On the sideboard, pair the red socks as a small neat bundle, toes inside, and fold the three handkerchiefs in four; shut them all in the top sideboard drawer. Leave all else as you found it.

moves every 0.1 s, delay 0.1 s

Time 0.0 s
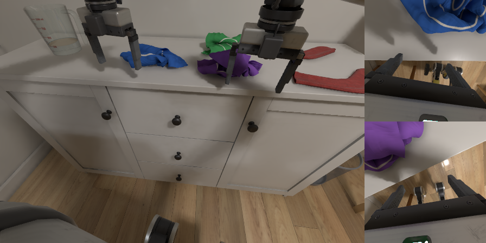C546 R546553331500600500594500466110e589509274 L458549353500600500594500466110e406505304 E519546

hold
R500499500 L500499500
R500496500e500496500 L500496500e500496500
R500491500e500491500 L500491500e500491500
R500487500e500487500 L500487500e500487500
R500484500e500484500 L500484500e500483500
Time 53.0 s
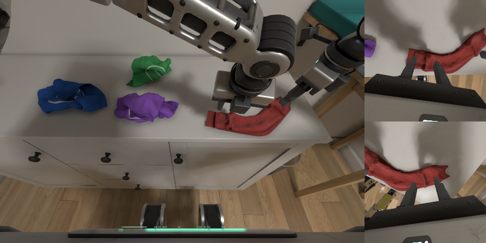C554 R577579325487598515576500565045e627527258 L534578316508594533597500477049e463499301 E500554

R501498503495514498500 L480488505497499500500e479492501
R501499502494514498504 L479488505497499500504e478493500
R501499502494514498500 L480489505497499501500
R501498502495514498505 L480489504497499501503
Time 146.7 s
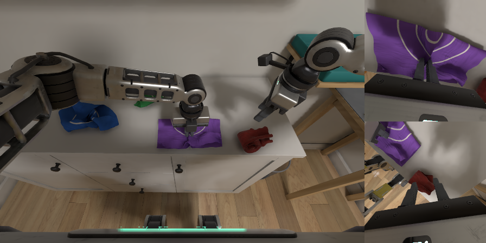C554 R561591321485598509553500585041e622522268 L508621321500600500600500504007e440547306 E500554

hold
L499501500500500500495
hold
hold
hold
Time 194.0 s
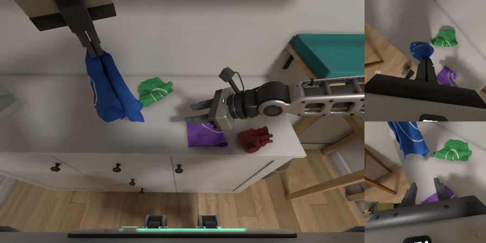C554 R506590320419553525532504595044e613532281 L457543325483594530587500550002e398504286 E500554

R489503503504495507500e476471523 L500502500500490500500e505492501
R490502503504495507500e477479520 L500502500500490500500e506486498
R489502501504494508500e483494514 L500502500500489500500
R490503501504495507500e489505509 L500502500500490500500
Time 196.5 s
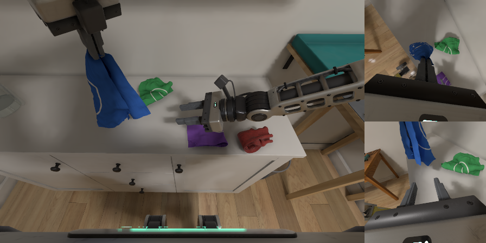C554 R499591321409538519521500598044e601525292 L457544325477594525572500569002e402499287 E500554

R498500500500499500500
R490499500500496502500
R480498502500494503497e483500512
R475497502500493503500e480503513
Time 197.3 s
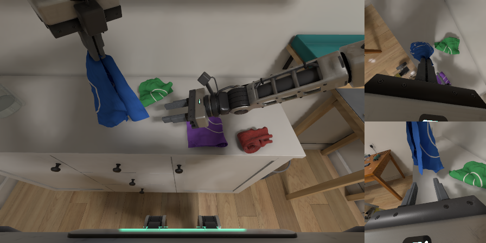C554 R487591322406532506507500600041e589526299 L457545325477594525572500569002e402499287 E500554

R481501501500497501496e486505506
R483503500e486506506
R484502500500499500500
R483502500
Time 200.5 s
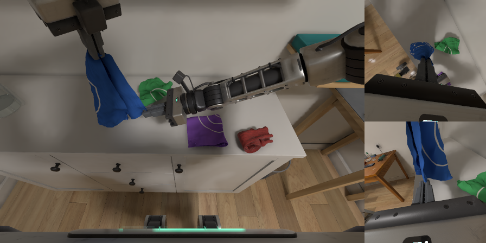C554 R472592323405531500500500600002e579532304 L457544325477594525572500569002e402499287 E500554

Re509516495
Re508515495
Re507514495
Re506514495
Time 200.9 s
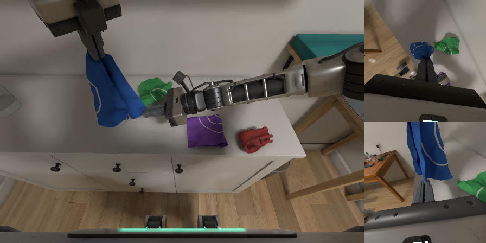C554 R472592323405531500500500600002e583539301 L457544325477594525572500569002e402499287 E500554

Re505514495
Re504514495
Re504513495
Re504515494
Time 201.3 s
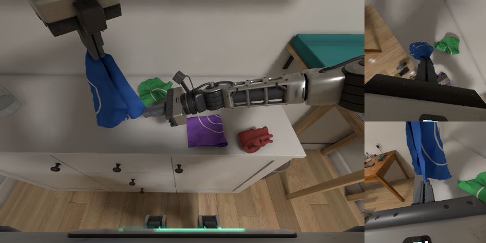C554 R472592323405531500500500600002e585545299 L457544325477594525572500569002e402499287 E500554

Re504514494
Re503514494
Re503515493
Re502515493
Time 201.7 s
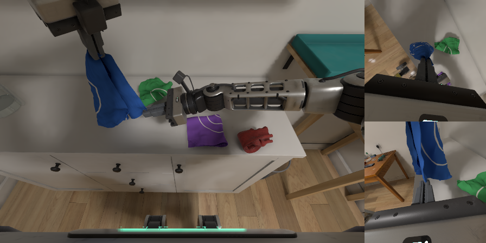C554 R472592323405531500500500600002e587550297 L457544325477594525572500569002e402499287 E500554

R503498499500500497500e503499499 L498500499499505500500
R506495498500500493500e503478507 L496502498498511500500
R508493498501500490500e502463511 L494502498498514499500
R508493497500500489500e499460511 L493502498498514499500
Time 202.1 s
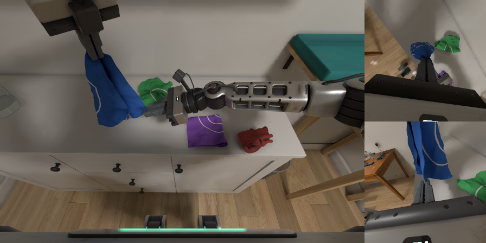C554 R473591323406535500500500600002e588550296 L456545324479594525578501563002e400500286 E500554

R508493497500501490500e498459509 L494502498497515499500
R508493497500501490500e494458508 L494503497497515499500
R508493497500500490500e493458506 L494502497497515499500e493504494
R508493497500500490500e491459504 L494502497498515499500e489507491
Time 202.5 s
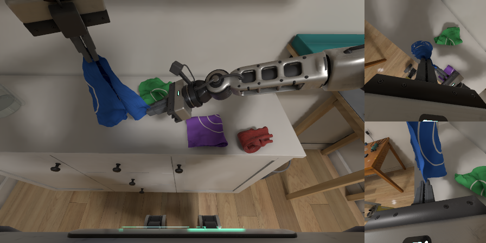C554 R477588321413549501501500600002e588532300 L453546323486596526590501545002e395503283 E500554

R509493497500500490500e491460501 L494502498498515499500
R509494497500501489500e490461499 L494503498497515499500
R508493497499501489500e487462498 L495502498497515499500
R508493497499500490500e485465497 L494502498498515499500
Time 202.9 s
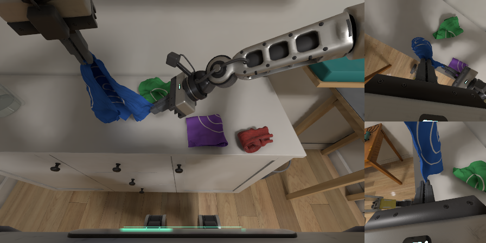C554 R480584320421561502502500600002e584515301 L451546322493597524597501523002e390506279 E500554

R508493497500500490500e485466495 L494502497498515499500
R508493497500501490500 L494502497497515499500
R508490497500501489500 L494503496497515500500
R507487496500501489500 L494505496497515501500
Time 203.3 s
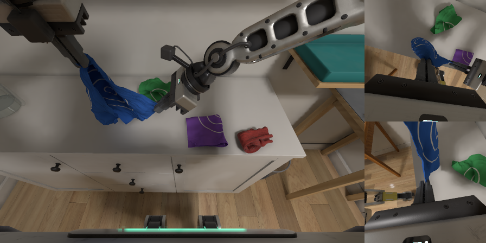C554 R484582319431572502503500600002e578500299 L448548321500598522600500501002e386509276 E500554

R506484495499501489500 L494506495496515501500
R506484494499502489500 L494506494496515502500
R506484495499502488500 L494505494496515502500
R506484495499501488500 L494505494496515502500
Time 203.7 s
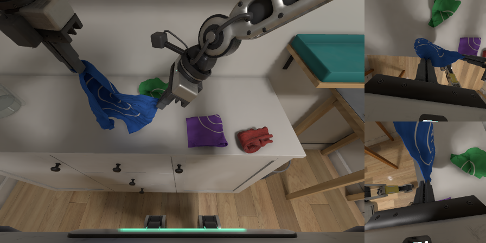C554 R487575317444583503505500600002e571486293 L446550319502599516598501479002e384512274 E500554

R506483495499501489500 L494506494496515502500
R506483495499502489500 L494506494496515502500
R506483495499502489500 L494506494496515501500
R505483495499501489500 L493506495496514501500
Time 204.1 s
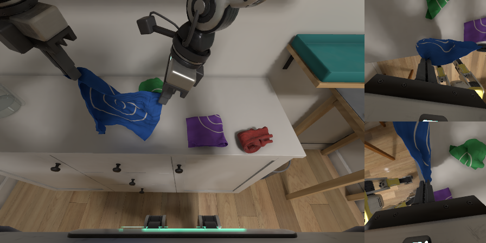C554 R489568315459591503508501600002e564476286 L443552317502599510590502457002e383513272 E500554

R505484495499501489500 L493506495497514502500
R506484495500502488500 L494506494497515502500
R506484494500502488500 L494505494496515502500
R506483494499502489500 L494505494496515502500
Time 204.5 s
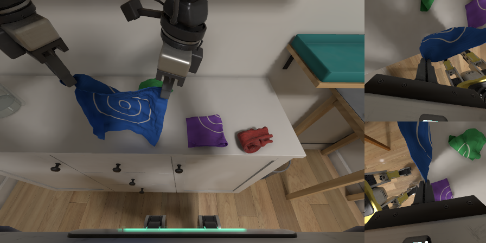C554 R492561312475597502510500599002e558469279 L440555314501600504579501439002e382515271 E500554

R505488497499501492500 L496504496497511501500
hold
hold
hold
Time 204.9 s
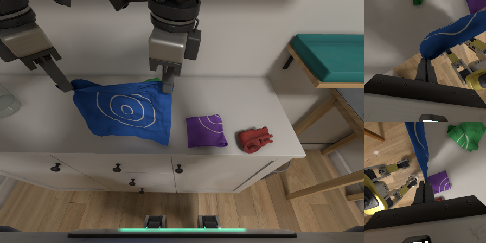C554 R494556311487599502512500599002e554466276 L438556313500600500569500427002e382516271 E500554

R500500500
hold
hold
hold
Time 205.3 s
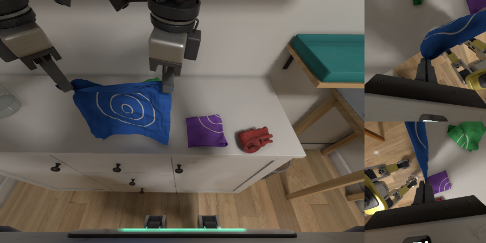C554 R494556311486599502512500599002e554467276 L439556313500600500569500427002e382516271 E500554

hold
hold
hold
hold
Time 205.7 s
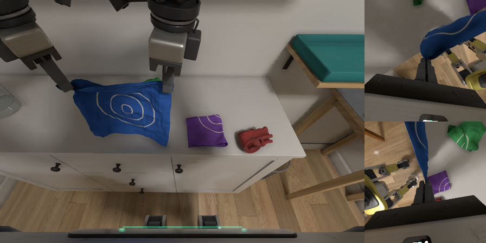C554 R494556311486599502512500599002e554466276 L439556313500600500569500428002e382516271 E500554

hold
hold
hold
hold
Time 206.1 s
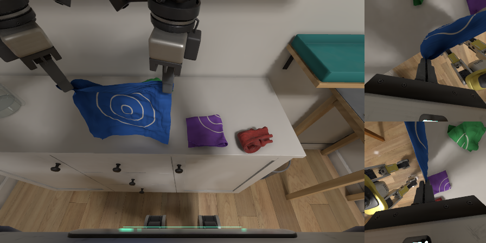C554 R494556311486599502512500599002e554466276 L439556313500600500569500428002e382516271 E500554

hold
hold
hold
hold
